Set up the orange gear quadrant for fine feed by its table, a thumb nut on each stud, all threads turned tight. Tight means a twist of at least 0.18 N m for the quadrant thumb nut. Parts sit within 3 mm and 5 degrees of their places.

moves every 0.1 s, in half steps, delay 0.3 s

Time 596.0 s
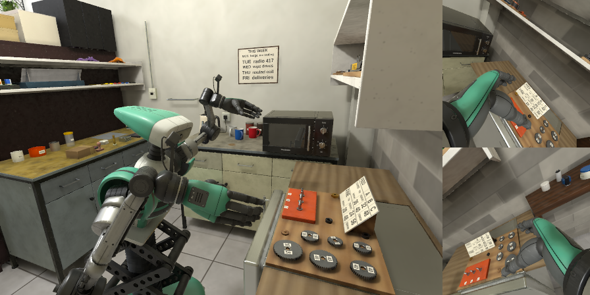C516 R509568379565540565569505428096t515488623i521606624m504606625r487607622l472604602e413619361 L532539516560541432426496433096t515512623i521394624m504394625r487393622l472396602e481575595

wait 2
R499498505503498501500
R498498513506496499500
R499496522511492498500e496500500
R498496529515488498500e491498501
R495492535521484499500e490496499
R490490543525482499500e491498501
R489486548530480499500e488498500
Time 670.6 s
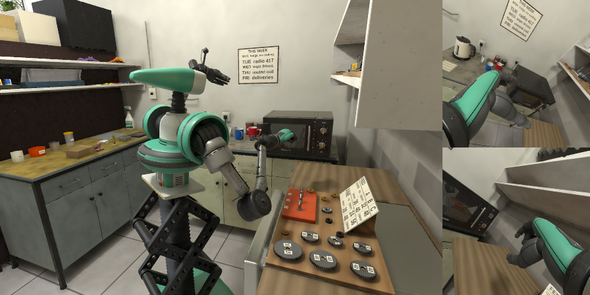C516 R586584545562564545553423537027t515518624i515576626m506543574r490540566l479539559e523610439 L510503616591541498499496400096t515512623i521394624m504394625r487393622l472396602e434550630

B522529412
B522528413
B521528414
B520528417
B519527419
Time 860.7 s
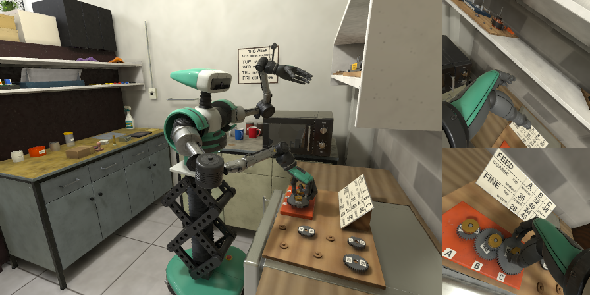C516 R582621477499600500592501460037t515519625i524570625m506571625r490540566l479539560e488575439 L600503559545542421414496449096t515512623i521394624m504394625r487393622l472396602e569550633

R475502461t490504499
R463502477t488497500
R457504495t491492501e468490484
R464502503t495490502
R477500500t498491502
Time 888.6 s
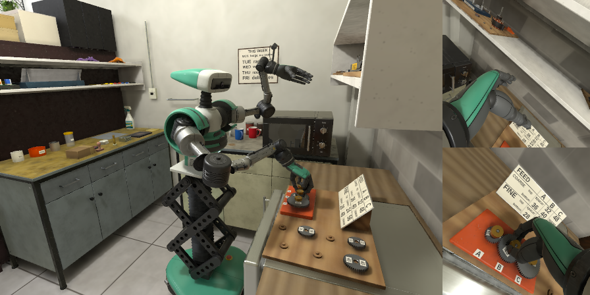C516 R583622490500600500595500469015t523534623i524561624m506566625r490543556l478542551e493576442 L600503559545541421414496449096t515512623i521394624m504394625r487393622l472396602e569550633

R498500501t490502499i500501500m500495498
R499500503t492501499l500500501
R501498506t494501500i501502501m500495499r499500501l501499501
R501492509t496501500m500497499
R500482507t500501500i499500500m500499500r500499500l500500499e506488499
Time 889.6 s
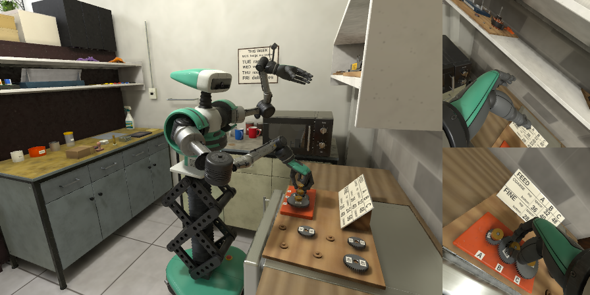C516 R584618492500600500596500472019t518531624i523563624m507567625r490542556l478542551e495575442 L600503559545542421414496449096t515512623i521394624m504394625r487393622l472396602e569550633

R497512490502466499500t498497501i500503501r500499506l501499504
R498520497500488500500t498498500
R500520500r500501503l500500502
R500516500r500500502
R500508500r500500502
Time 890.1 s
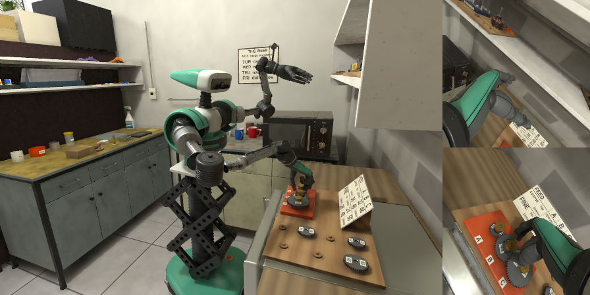C516 R583618489500600500599500510032t516524624i523570625m507571625r490540561l479540556e488573438 L600503559545542421414496449096t515512623i521394624m504394625r487393622l472396602e569550633

Rl500500502
Rr500500501
hold
Rl501499501
hold
hold
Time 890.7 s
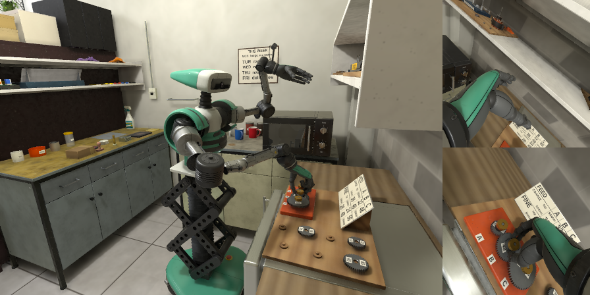C516 R583622489500600500599500511033t515523624i523570626m507571625r490540566l478540559e488574438 L600503559545542421414496449096t515512623i521394624m504394625r487393622l472396602e569550633

R500498500
R500496500t500502500i500496499m500498500
Rt500504500i500494499m500496500
R500500500t500504500i500495500m500496500
Rt500504500i500496500m500496500
Rt500504500i500502500m500496500
Rt500505499i500497499m499498499
Rt502518494i499490497m499492497r500500498l500500498
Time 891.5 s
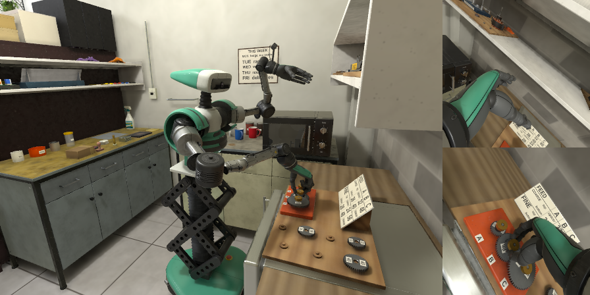C516 R583621489500600500599500511026t515526624i523566625m507567625r490540566l479539560e488574438 L600503559545542421414496449096t515512623i521394624m504394625r487393622l472396602e569550633

Rt503529489i498484495m499487494r500500497l500500497
R500500500500502500500l501500497
R500498500500514500500t503528489i498485495m500487494r500500497l501500497
R500498500500528500500m500487495r500500497e509498504
R500498500500536500500l500500498
R500498500500534500500r499500497l500500498
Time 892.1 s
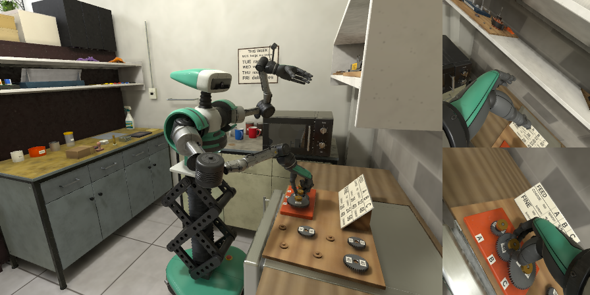C516 R583622489500600500600500510021t515530624i524565625m506565624r491540563l479539557e488574438 L600503559545542421414496449096t515512623i521394624m504394625r487393622l472396602e569550633

R502498499500522500500t506529488i497485495m499485494l500500498
hold
Rt509529489r500501498l500501498
Rt510527490i497488496m499486494
Rt510525491i497489496m499487495
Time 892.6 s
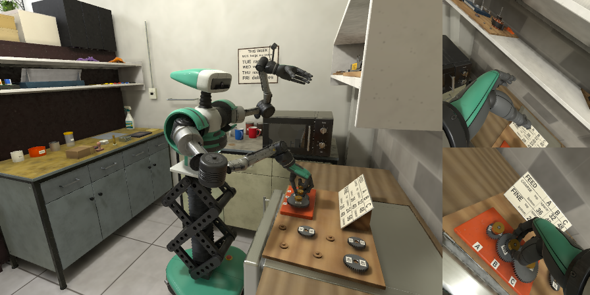C516 R583621490500600500599500485020t511530623i525563625m507566625r490540559l479539553e490575440 L600503559545541421414496449096t515512623i521394624m504394625r487393622l472396602e569550633

Rt510523492i497490497m499489496r500501499l500501499
Rt510521493
Rt510520493i497490497m500490496r500501499l500501499
R499500498500502500500t510519494i497490497r500501499
R499500498500508500500r500502499l500501500
R499500498500512500500t509522493i497489497m499489496
Rt509524492i498488496
hold
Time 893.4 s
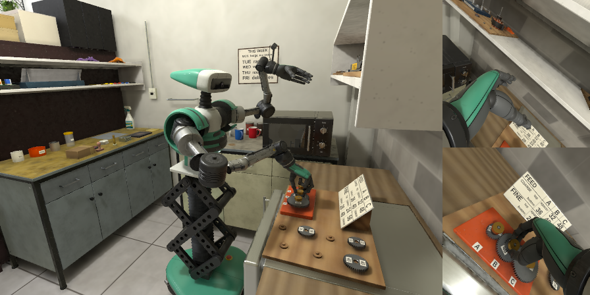C516 R583621489500600500599500485021t513529624i524564625m507566625r490542556l478541551e490575440 L600503559545542421414496449096t515512623i521394624m504394625r487393622l472396602e569550633

Rt510524492
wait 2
Rt506512497i498494498m500494498
Rt499500500i499500500m500499500
Rt500499500i500501500m500501500
Rt500499500i500501500m500502500
Rt501498500i500501500m500502500
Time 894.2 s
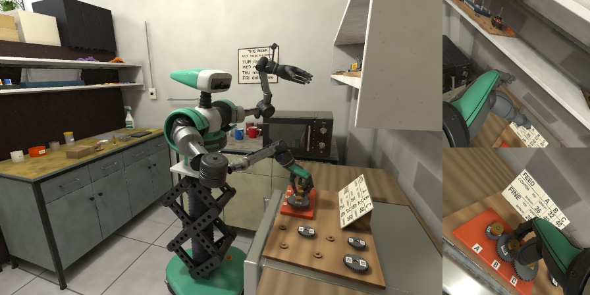C516 R583621489500600500598500481022t513529624i525564625m506566625r490543556l478542551e491575440 L600503559545541421414496449096t515512623i521394624m504394625r487393622l472396602e569550633

Rt501498500i500502500m500503500
Rt502495500i499505500m500503500r500498504l501498502
Rt502497500i499505500r500499503l500499503
Ri499503500r500498507l501498506
Rr500500504l500500504
R500498500t501500500r500500504l500500502
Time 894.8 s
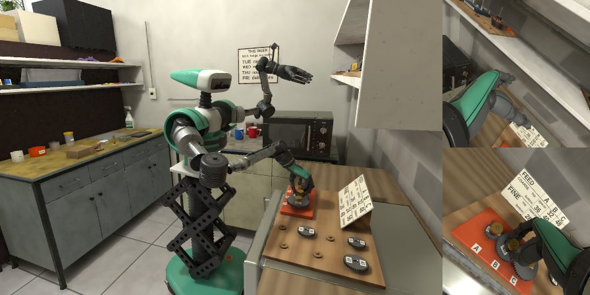C516 R583622489500600500598500480030t513525624i525568626m506570625r490543557l478542551e491575440 L600503559545542421414496449096t515512623i521394624m504394625r487393622l472396602e569550633

Rr500500502l500500502
hold
Rr500500502
Rr500500502l500500501
R500490500r500499501
R500470500r500499501
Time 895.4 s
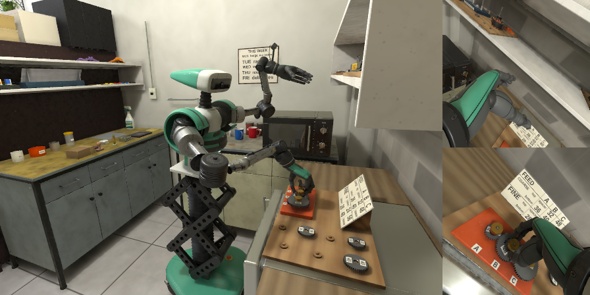C516 R583621489500600500598500480034t515523624i524571626m506571625r490541564l478540558e491575440 L600503559545542421414496449096t515512623i521394624m504394625r487393622l472396602e569550633

R495448496499500498500l501499501
R485432486497500495500
R467428471493500483500
R449430453486500469500e418470460
R435436441482502457500e387470458
R428440438479502452500
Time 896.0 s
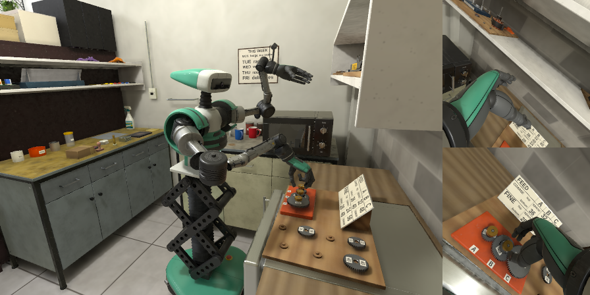C516 R582612488502600500598498480034t515523624i524571626m506571625r490540566l479539559e490572439 L600503559545542421414496449096t515512623i521394624m504394625r487393622l472396602e569550633

R435446445481500456500
R447456457485498467500
R463470469491498480500
R481482479495500491500
R493492488498500497500
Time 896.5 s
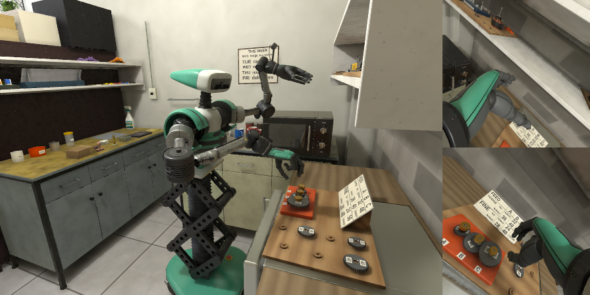C516 R569596475533593486592465482034t515523624i524571626m506571625r491540566l479539560e462565430 L600503559545541421414496449096t515512623i521394624m504394625r487393622l472396602e569550633

R498496497
hold
hold
hold
hold
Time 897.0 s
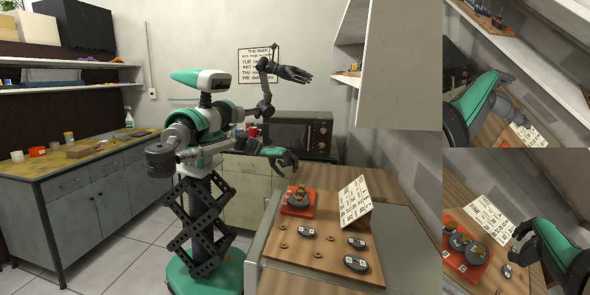C516 R563590468546587480586451486034t515523624i524571626m506571625r491540566l479539560e450561430 L600503559545542421414496449096t515512623i521394624m504394625r487393622l472396602e569550633

hold
hold
hold
hold
hold
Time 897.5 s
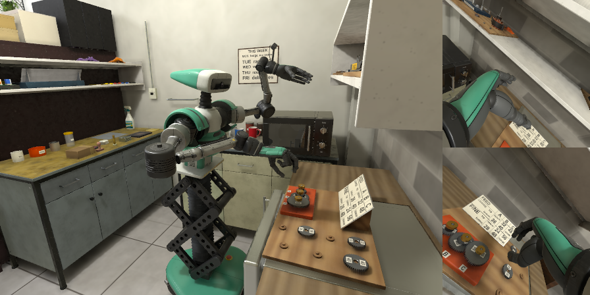C516 R563590468546587480586451486034t515523624i524571626m506571625r491540566l479539560e450561430 L600503559545542421414496449096t515512623i521394624m504394625r487393622l472396602e569550633

hold
hold
hold
hold
hold
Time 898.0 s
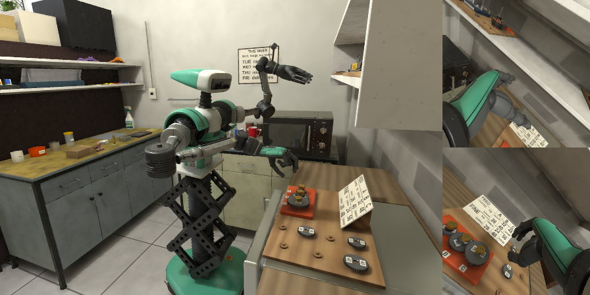C516 R563590468546587480586451486034t515523624i524571626m506571625r491540566l479539560e450561430 L600503559545542421414496449096t515512623i521394624m504394625r487393622l472396602e569550633

done
